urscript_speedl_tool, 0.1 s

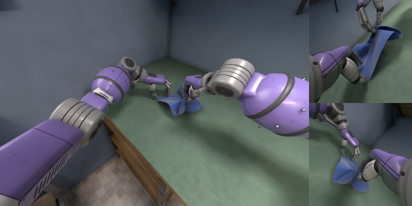R 132 319 384, -4 98 20, -22 -20 95, 1, tips 15 39 124, 20 55 125, 4 56 125, -12 50 122. L 41 386 492, 30 95 6, -93 31 -18, 44, tips 15 -17 124, 21 -76 125, 4 -76 125, -12 -77 121. Base. Head 5 42. Camera 410, 0 67 74, 100 0 0

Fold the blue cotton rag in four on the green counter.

speedl(in_tool([0.000, -0.017, -0.015, -0.12, 0.05, -0.04]), a=5) # right
rq_move(255) # right
set_thumb([0.000, 0.000, 0.000]) # right
set_index([0.000, 0.000, 0.000]) # right
set_middle([0.000, 0.000, 0.000]) # right
set_ring([0.000, 0.000, 0.000]) # right
speedl(in_tool([0.000, 0.000, 0.000, 0.00, 0.00, 0.00]), a=5) # left
rq_move(129) # left
set_thumb([0.000, 0.000, 0.000]) # left
set_index([0.000, 0.000, 0.000]) # left
set_middle([0.000, 0.000, 0.000]) # left
set_ring([0.000, 0.000, 0.000]) # left
set_base([0.000, 0.000, 0.00])
set_head([0.00, 0.00])
